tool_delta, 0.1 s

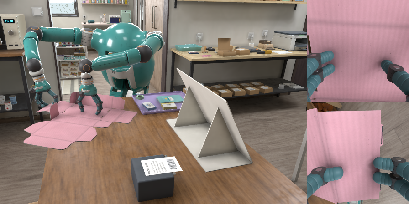R -565 543 1242, 24 97 -8, -93 26 26, 40, tips 0 -29 129, 12 29 131, -12 29 131. L -319 526 1155, 1 100 -1, -97 1 25, 73, tips 0 45 145, 12 -45 146, -12 -44 146. Base. Camera 545, 1 38 93, 100 -2 0

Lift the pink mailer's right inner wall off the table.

R502499500500499500503t500497502i500501500m500500500 L499500523501500500503t500505501i500500500m500504501 B500500500
